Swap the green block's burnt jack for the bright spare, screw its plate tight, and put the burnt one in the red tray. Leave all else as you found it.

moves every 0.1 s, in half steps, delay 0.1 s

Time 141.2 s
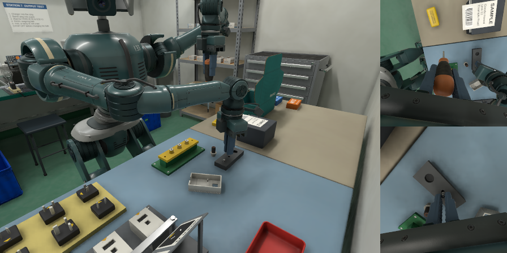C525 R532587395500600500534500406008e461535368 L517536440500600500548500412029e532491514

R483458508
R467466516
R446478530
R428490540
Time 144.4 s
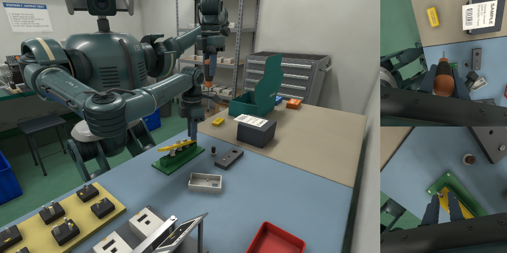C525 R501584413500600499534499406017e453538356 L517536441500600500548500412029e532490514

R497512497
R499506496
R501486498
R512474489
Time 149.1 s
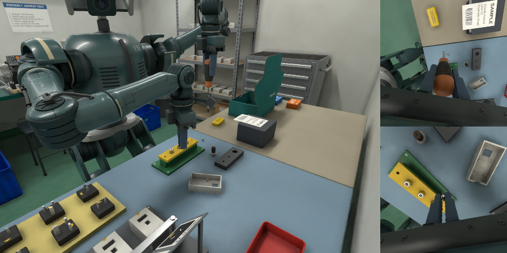C525 R491578387501600499533499406008e436536338 L517536440500600500548500412029e532491514

R446504499
R469504499
R488504501502500501500
hold
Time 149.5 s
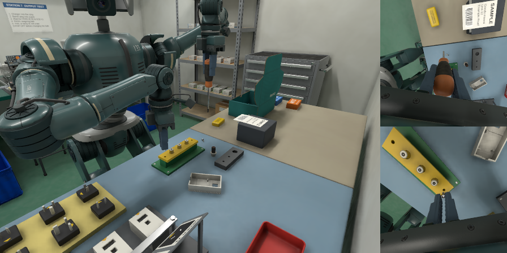C525 R479578387500600499533499406008e428537333 L517536440500600500548500412029e532491514

R500500500
hold
R500500500
R501508498
R503516497
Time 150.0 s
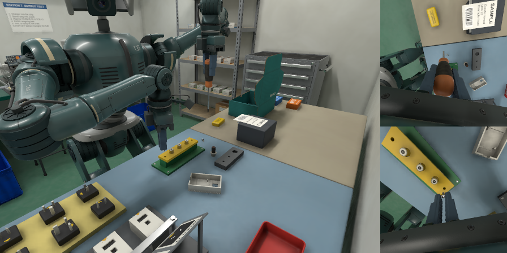C525 R479579387500600500533500406008e427537333 L517536440500600500548500412029e532491514

R503518497
R502518500
R500518500
R500516500
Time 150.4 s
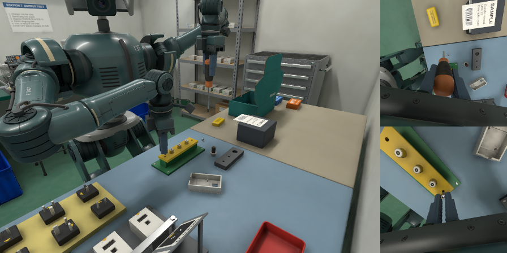C525 R479582386500600500533500406008e427539333 L517536440500600500548500412029e532491514

R500510500
hold
hold
hold
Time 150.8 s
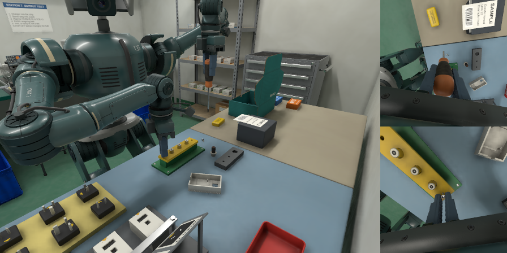C525 R479585386500600500533500406008e426540333 L517536440500600500548500412029e532491514

R500502500
R500502500500500500510
hold
hold
hold
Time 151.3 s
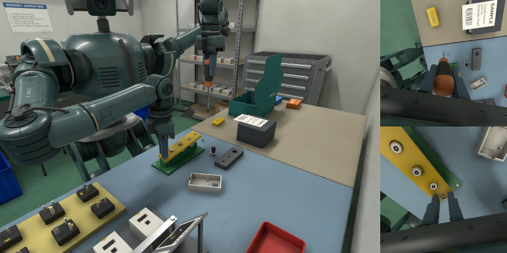C525 R479585386500600500533500406018e426540333 L517536440500600500548500412029e532491514

L500500498
R500492500 L493500489
R500482500500500500538 L486500475
R498468499500502500500 L474502455
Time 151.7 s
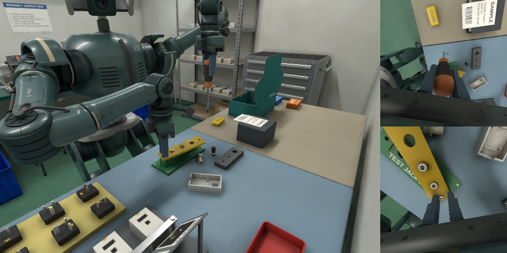C525 R479584386500600500533500406022e426540333 L516536439500600500548500412029e532490513

R497462495502504500500 L463506435
R495468487507512496500 L459514426
R489482480515520494500 L459524426
R486494475518524491500 L462532429
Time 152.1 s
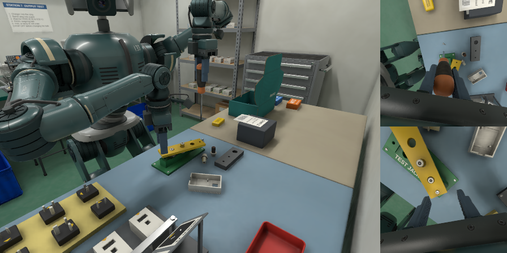C525 R478577384502600504527503404056e425537332 L509538425500600500548500412029e533484498

R485500471520528491500 L466538436
R485502471520530491500 L474532455
R484502469520530491500 L483522473
R485502471520528491500 L493510487
